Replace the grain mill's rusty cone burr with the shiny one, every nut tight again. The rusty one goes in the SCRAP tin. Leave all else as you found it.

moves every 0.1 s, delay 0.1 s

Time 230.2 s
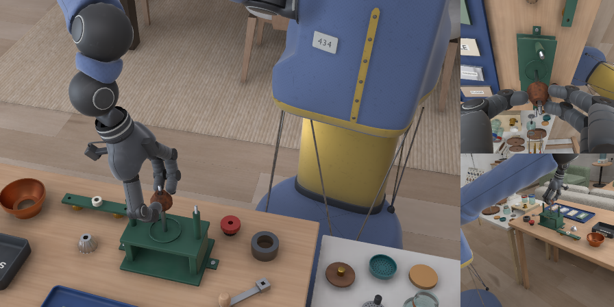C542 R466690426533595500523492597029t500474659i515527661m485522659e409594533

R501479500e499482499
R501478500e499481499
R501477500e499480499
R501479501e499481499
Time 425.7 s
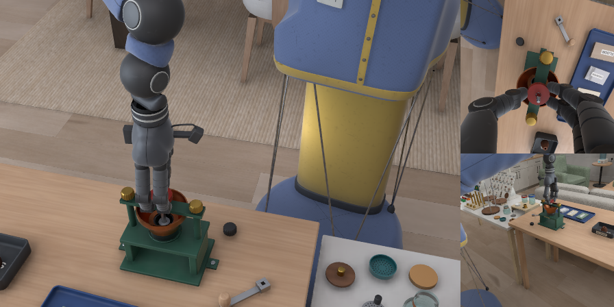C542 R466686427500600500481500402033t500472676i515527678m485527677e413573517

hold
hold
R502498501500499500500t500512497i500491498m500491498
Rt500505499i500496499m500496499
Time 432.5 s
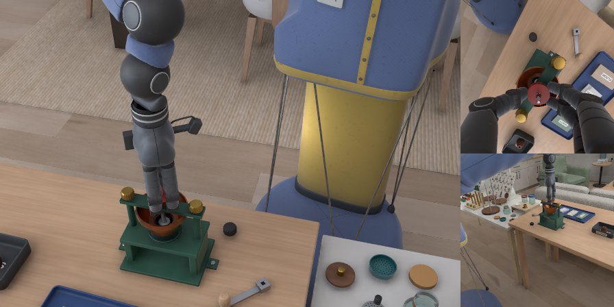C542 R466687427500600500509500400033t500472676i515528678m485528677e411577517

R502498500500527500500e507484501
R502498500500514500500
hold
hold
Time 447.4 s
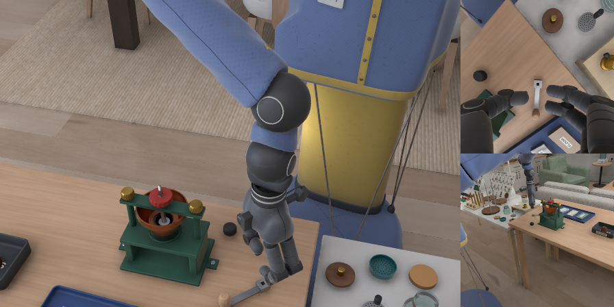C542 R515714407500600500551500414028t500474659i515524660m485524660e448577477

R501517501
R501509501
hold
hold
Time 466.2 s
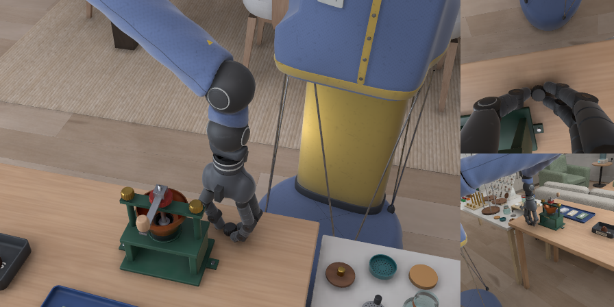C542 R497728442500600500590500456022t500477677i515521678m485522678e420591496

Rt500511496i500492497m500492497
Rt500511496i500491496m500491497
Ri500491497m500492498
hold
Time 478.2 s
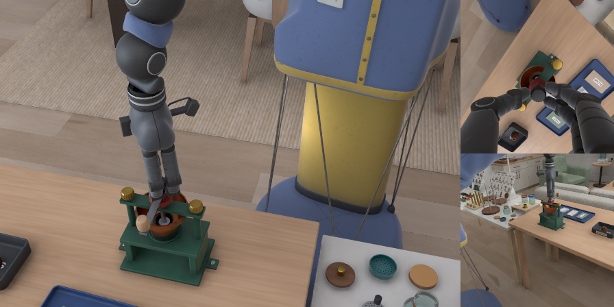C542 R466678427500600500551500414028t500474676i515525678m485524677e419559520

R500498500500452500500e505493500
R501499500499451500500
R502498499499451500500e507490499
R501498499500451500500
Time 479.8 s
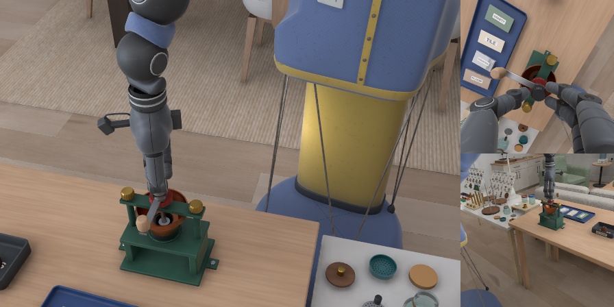C542 R466678426500600500468500595029t500473676i515525678m485525677e436538519

R502498501500450500500e514488498
R502498502500450500500
R502498502500452500500
R502499502500453499500
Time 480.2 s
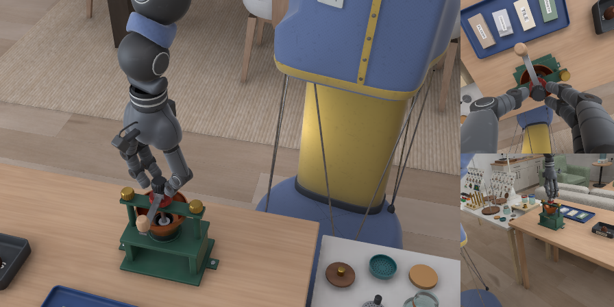C542 R466678426500600500417500555029t500473676i515525678m485525677e441534519

R501499502500454499500e500500500
R501498502499457500500t500504500i500496500m500497500e493506501
R501498501499465500500e485512501
R501499501500475500500t500504500i500496500e482516499
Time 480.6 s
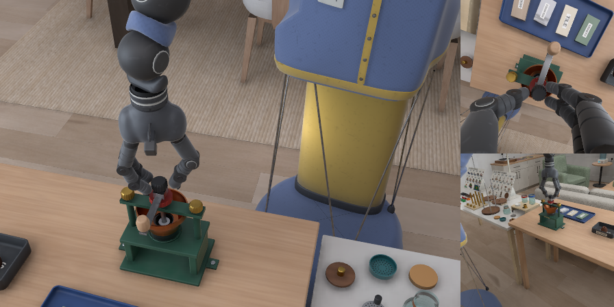C542 R467678426500600500401500484026t500475676i515524678m485524677e441533520

R501499500500487500500t500504500i500495500m500497501e485516498
R502499500500501500500t500499500i500500501m500497501e485517499
R502498500500515500500t500499500i500501500m500496500e477525499
R502499500500527500500t500504499i500497499m500498499e473530498
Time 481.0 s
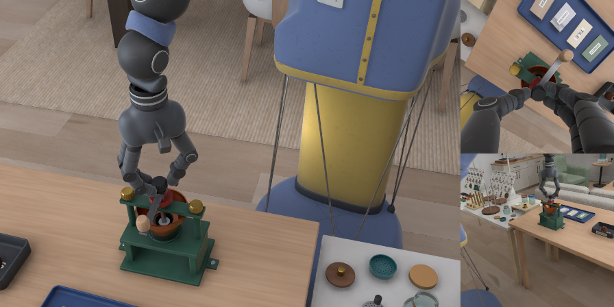C542 R466678426500600500405500470022t500477677i515521678m485522678e436538520

R501499500500539500500t500509498i500493498m500495498
R501499500501547500500t500513496i500490497m500492497
R502499499501550501500
R501499499500549501500t500512496i500490497m500492497
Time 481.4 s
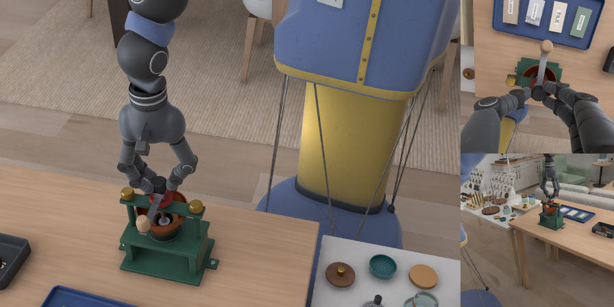C542 R467678426501600500405501532019t500479676i515520678m485521678e426549520

R501498500500549500500e491513498
R501498500500550500500
R501499500500550500500
R500498500500550500500e492514498
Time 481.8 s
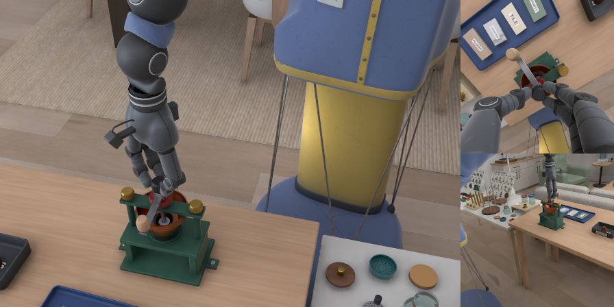C542 R466678426500600500444500583018t500479676i515520678m485520678e423553520

R500498501501549500500
R501499501501549501500
R501498501500550501500e494512498
R501498501500550500500
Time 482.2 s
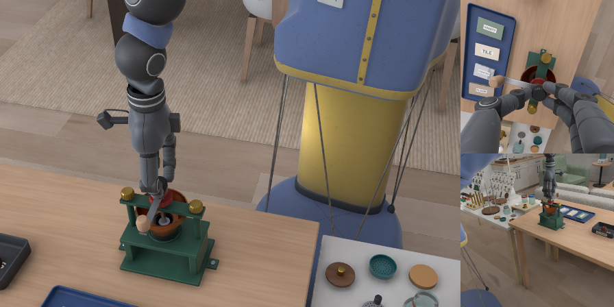C542 R466678425500600500525500597018t500479676i515520678m485520677e419560519

R501498501500549500500e493512499
R501499501500549500500
R501499501500548500500e494512498
R501498501501547500500
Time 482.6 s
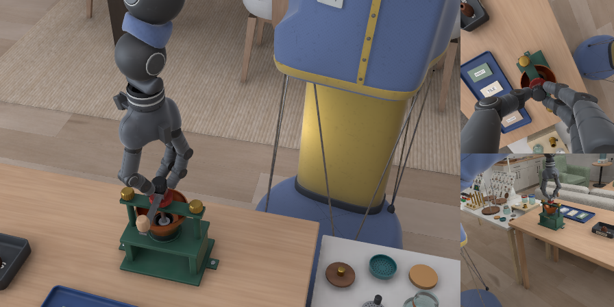C542 R465678426500600500578500562018t500479677i515520678m485520677e416563519

R502498501501547500500
R502499501500548500500e494511500
R502498501500548500500
R502498501500548500500
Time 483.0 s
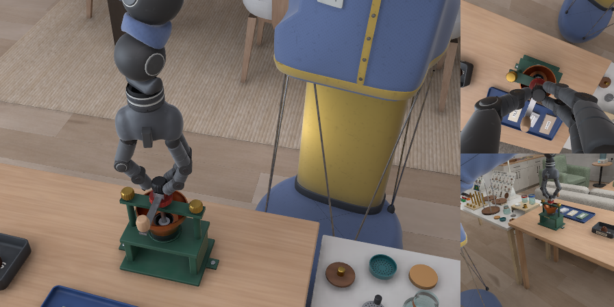C542 R465678426500600500599500487018t500479677i515520678m485520677e414568519

R502499501500547500500e495510500
R502499501500547500500
R502498501500547500500
R502498500500548500500e496509499
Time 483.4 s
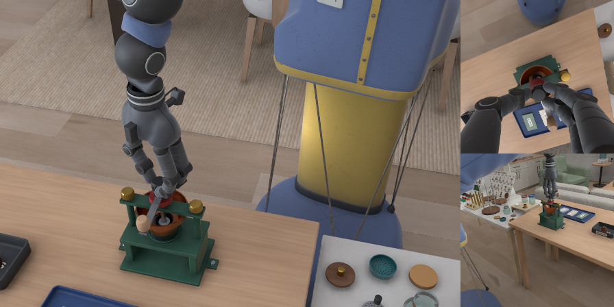C542 R465678427500600500566500425018t500479677i515519678m485520677e412572519

R502499500500547500500e500501499
R503498500500545501500e503493500
R502498500500542501500e503493501
R502499500500537500500t500512495m500493498e505488502
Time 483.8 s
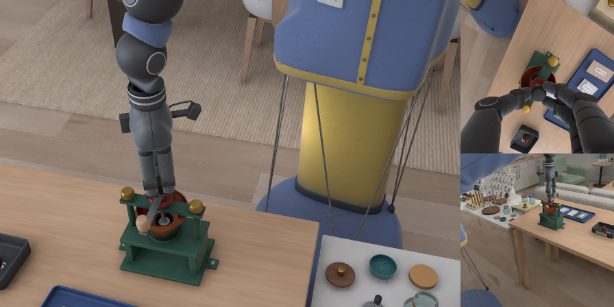C542 R466678427500600500512500401018t500479677i515519678m485520677e412571519

R502498500500528500500e507483503
R501498500500515500500
Rt500510496i500492497m500495499
Rt500511496m500494499
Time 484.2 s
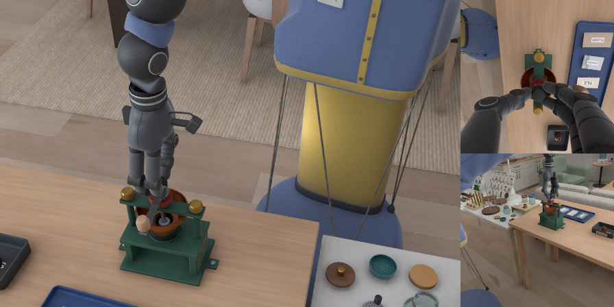C542 R466678427500600501470500405018t500479676i515519678m485520678e415566519

Rt500512495i500491497m500494498
Rt500509497i500494498m500496499
Rt500503499i500498499m500499499
R501498501t500499500i500501500m500501500
Rt500498500i500502500m500503500
R501499501500496500500t500497500i500503500m500504500e501498500
R501499501500486500500t500496500i500504500m500504500
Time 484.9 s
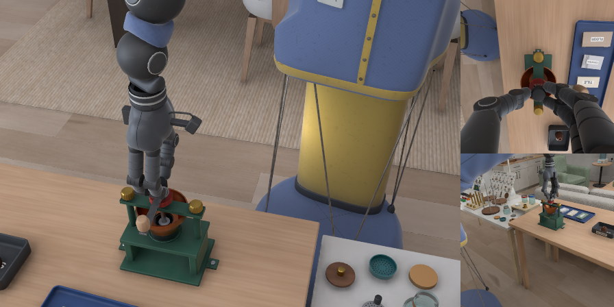C542 R466678427500600500470500405022t500477677i515521678m485522678e415566519

R501498501499475500500m500502500
R500498501499464500500i500503500e503495501
R500498500500457500500
R501498500500453500500e506492499
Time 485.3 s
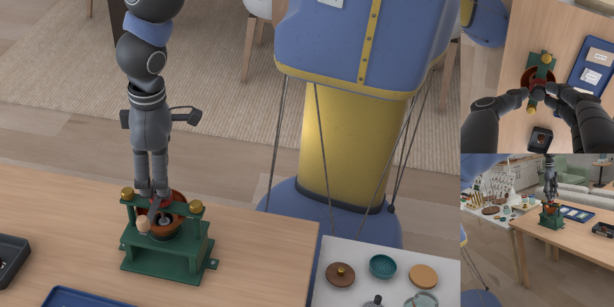C542 R466678427500600500505500400029t500473677i515525678m485525678e416563520

R501499500500453500500m500501500
R501498500499453500500e505491500
R500499500499453500500
R500499500500452500500e506491499
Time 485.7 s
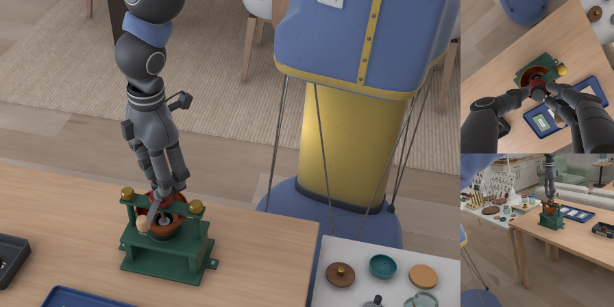C542 R465678427500600500568500427030t500473677i515526678m485525678e419559520

R501499499500452500500
R502498499499451500500e508490499
R501499500499451500500
R501498500500451501500
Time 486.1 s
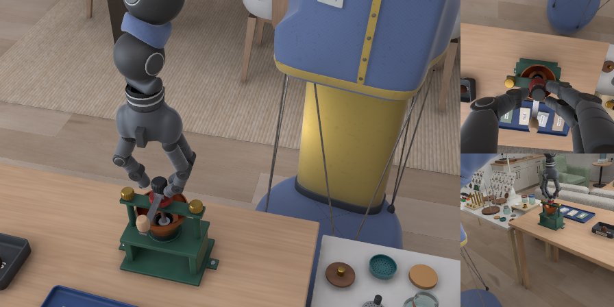C542 R465678426501600500600499491030t500473677i515526678m485526678e422554520

R502498499500450501500e510489497
R502499499500450500500
R502498500500450500500e510489499
R502498500499451500500
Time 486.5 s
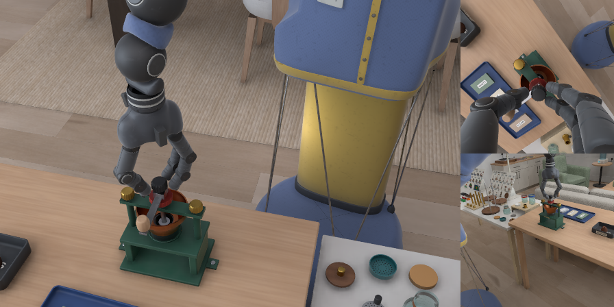C542 R465678426500600500579500561030t500473677i515526678m485526678e426549520

R503498500499451500500e511488499
R503498500500451500500
R503498500500451500500
R502499500500450500500e511489498
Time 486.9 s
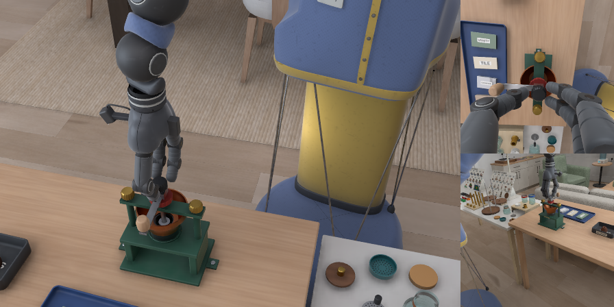C542 R466678426500600500508500600030t500473677i515526678m485526678e432542519

R502499501500450500500
R502498502500450500500e513488499
R502498502500451499500
R502498502500451499500e514488499
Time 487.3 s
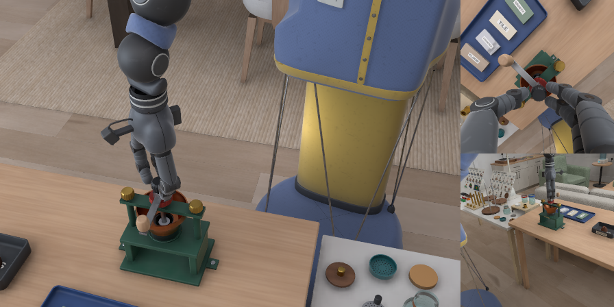C542 R466678426500600500445499584030t500473677i515526678m485526678e437537519

R502499502499451500500
R502498501499451500500e509493498
R501498502500452500500e501499499
R501499502500456500500t500505500i500495500m500495500e495505499
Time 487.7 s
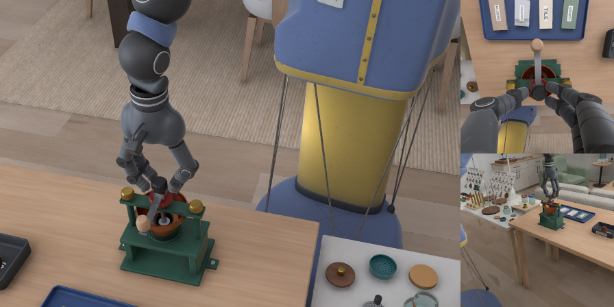C542 R467678426500600500403500525030t500473677i515526678m485526678e443532519

R501499501500464500500e487512500
R501499501500474500500t500505500i500495500e482516500
R501499501500487500500t500501500i500499500m500499500e484515500
R502499501500500500500t500505498i500496499m500497499e484516499
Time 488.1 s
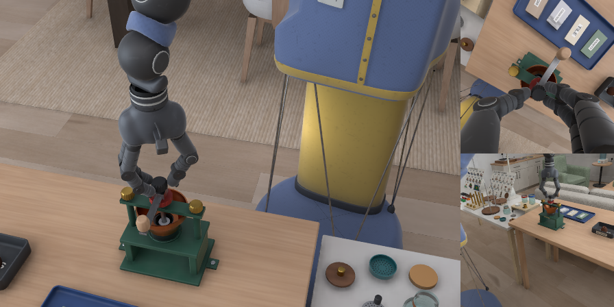C542 R466678427500600500405500468022t500477677i515522678m485522678e437536520

R502499500500514500500t500510496i500493497m500494498e477525499
R502499499500527500500t500512495i500491496m500492497e474530498
R501498499500540500500t500510496
R501498499500547500500t500511496i500491497m500491497
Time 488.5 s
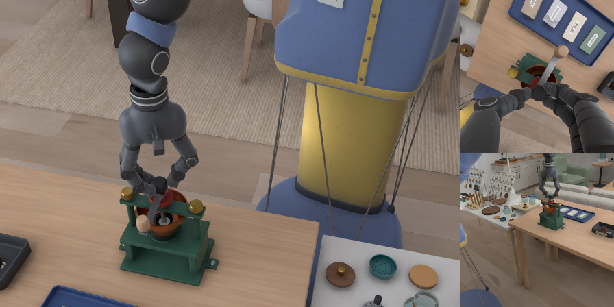C542 R467678426500600500400500496019t500479676i515520677m485521678e428546520

R502498499500549501500i500492498
R501498499500549501500e492513496
R501498499500550500500
R501498500500550500500
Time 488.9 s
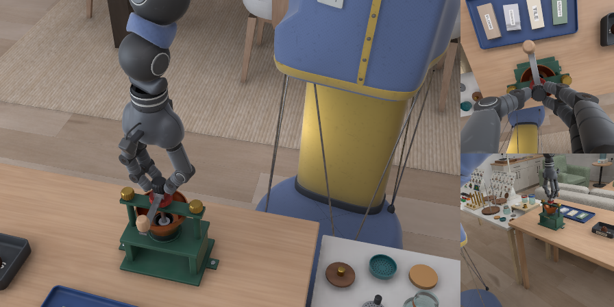C542 R466678426500600500423500564019t500479676i515521678m485521677e424552520

R500498500500550500500e492514498
R500498500501549500500
R500498500501549500500
R500498500500550500500e492512499
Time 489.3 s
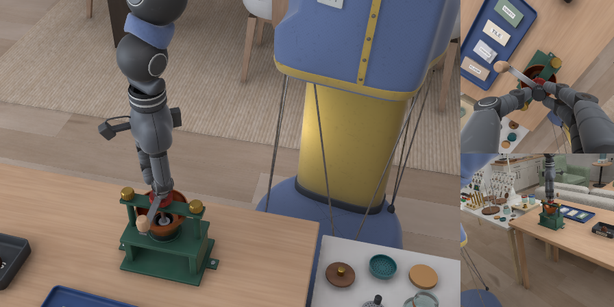C542 R466678425500600500487500599019t500479676i515520678m485521677e420558519

R500498501500550501500
R501498501500550501500
R501498501500550500500e493513499
R500498501500550500500
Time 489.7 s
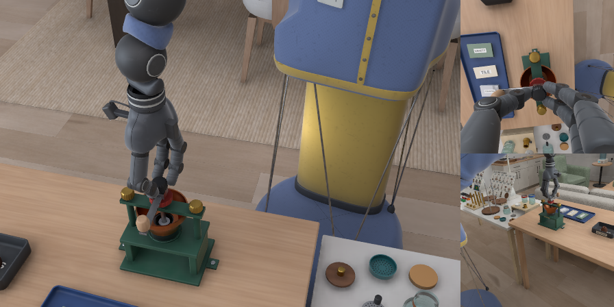C542 R465678426500600500551500586019t500479676i515520678m485521678e418561519

R501498501500549500500
R501498501501548500500e495511498
R501498502501548500500
R502498502500548500500e495510499
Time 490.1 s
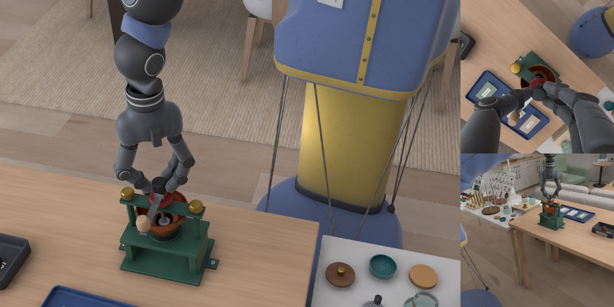C542 R465678426500600500596500530019t500479676i515521678m485521678e415566519

R502498501500548500500
R502498501500547500500
R502498501500548500500e496510499
R502498501500548500500
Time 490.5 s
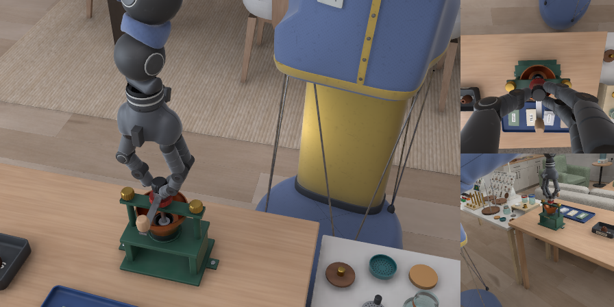C542 R465678427500600500587500451019t500479676i515520678m485521677e413571519

R503498501501547500500
R503498501501547500500e497508498
R503498501500546501500
R503498500500545501500e503493500
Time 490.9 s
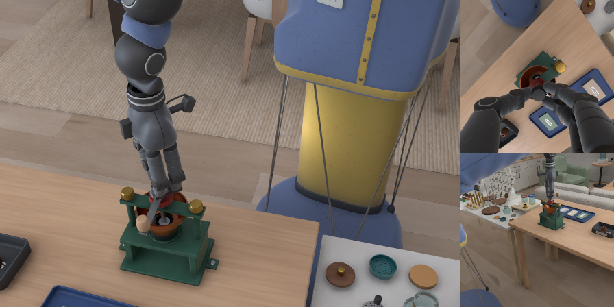C542 R465678427500600500534500406019t500479676i515520678m485521677e411574518

R502498500500542500500e505487502
R503498500500536500500e507484502
R502498500500527500500e508483502
R502498501500514500500
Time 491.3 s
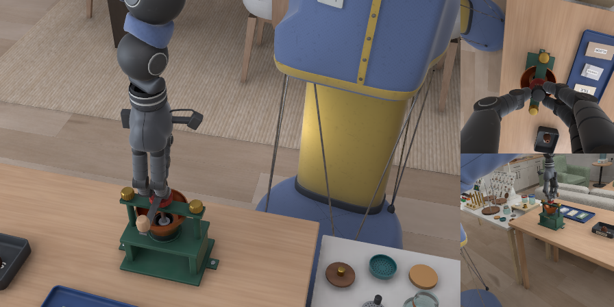C542 R466678427500600500482500402019t500479676i515520678m485520677e414568519

hold
hold
Rt500509497m500492498
Rt500504499i500497499m500497499
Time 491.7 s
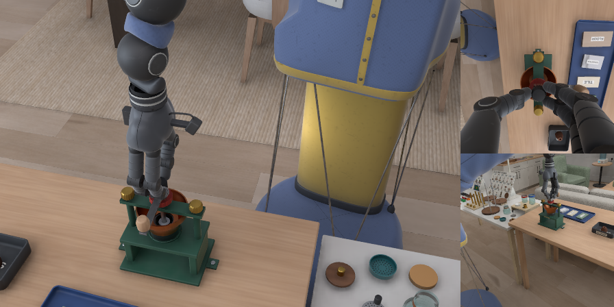C542 R466678427500600500470500405019t500479676i515520678m485521677e415566519

R501498500500499500500t500499500i500501500m500501500
R501498500500497500500t500498500i500502500m500502500
R501498501500488500500t500497500i500503500m500503500
R501499501500477500500i500503500m500503500e502495501
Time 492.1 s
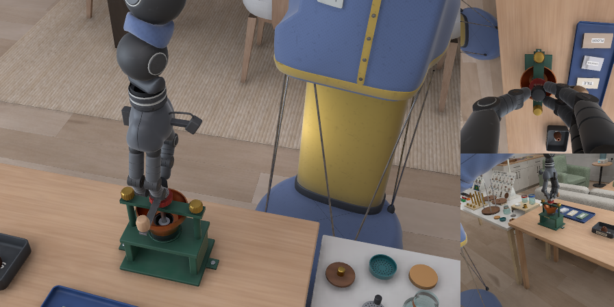C542 R466678427500600500474500403023t500476676i515522678m485522678e415565519

R500499501500465500500
R500498501499457500500t500499500i500502500m500501500e504492501
R501498500499453500500t500499500
R500499500500453500500t500499500
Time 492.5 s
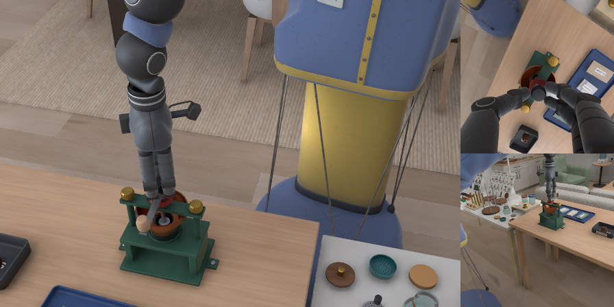C542 R466678427500600500537500407028t500475676i515525678m485525678e417561520

R500499499500453500500t500499500i500501500m500501500e506492499
R500498499500453500500t500499500
R501498500500452500500e507490500
R501499500499451500500
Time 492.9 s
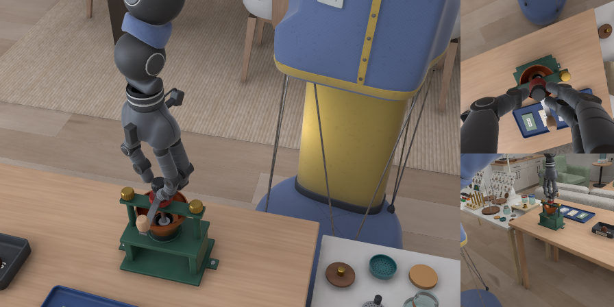C542 R465678426500600500589500455029t500473677i515525678m485525678e420557520

R501498500499451500500e507490500
R501498500500451500500
R502498499500451500500
R502499499500450500500e509490498
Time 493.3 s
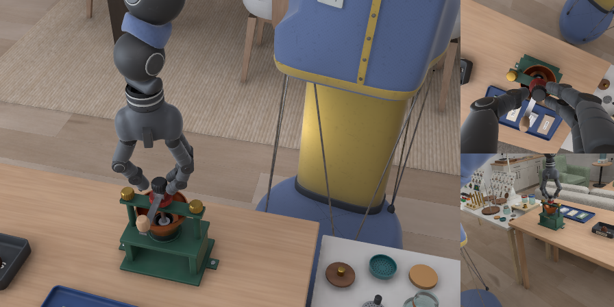C542 R465678426500600500597500526030t500473677i515525678m485525678e423552520

R502499500499450500500
R502498500499450500500e510488499
R502498500500450500500
R503498499500451500500e512488497
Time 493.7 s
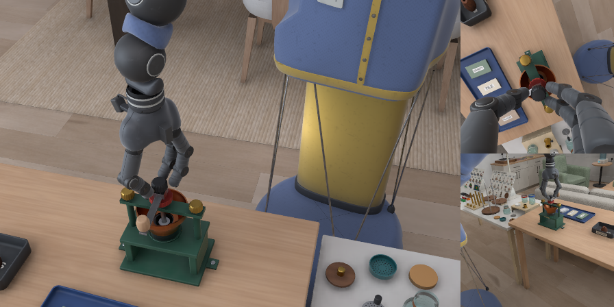C542 R465678426500600500560500580030t500473677i515525678m485526678e427548520

R503498500499451500500
R502498501499451500500
R502498501500451500500e512489498
R502498500500451500500
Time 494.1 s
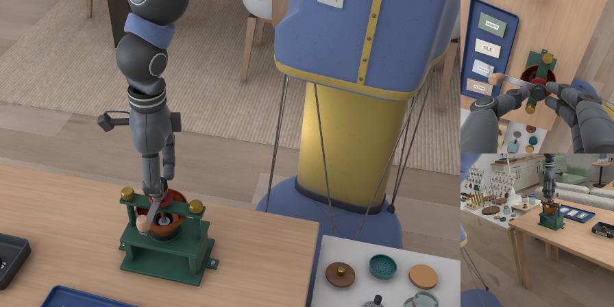C542 R466678426500600500491500600030t500473677i515525678m485526678e432542520

R503499501499450500500e513488498
R503499502499450500500
R502498502500451500500
R501499502500452500500e514490497
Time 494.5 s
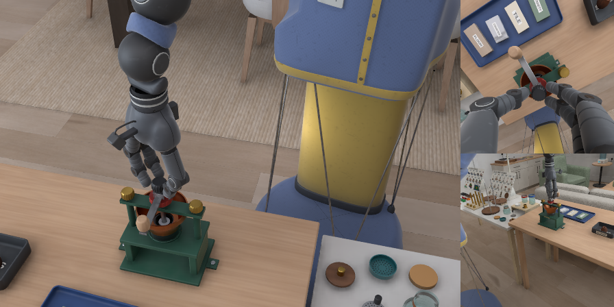C542 R467678426500600500420500560030t500473677i515525678m485526678e440535519

R501498501500453500500e510492498
R502498502500452500500e503498499
R502499502500455500500t500505500i500495500m500496500e496504500
R501499502500462499500e488510500
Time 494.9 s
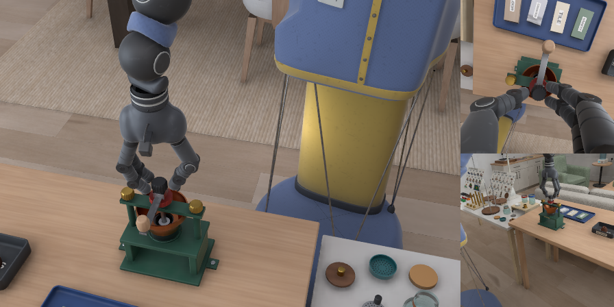C542 R467678426500600500400500493028t500474677i515525678m485525678e443532519

R501499501500472499500t500505500i500495500m500496500e482515501
R501499500500485500500t500504500i500500499m500496500e484515500
R501499500500498501500t500503499i500497499m500499500e486515499
R502498500500512501500t500507497i500494498m500496499e478523499
